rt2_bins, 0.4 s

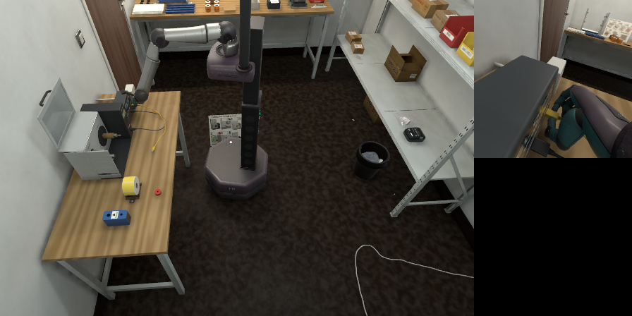R 664 131 861, 43 8 -90, 24 -97 2, 3, tips 18 33 107, 18 57 109, 6 45 62, -11 44 55, -22 42 50. Base. Camera -203 1486 2115, 8 -63 -77, -99 -14 0

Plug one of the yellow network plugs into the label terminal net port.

0 131 128 129 128 128 128 255 129 138 121 129 120 121 128 128 129 128 127 128 128 128 128 128 128 128
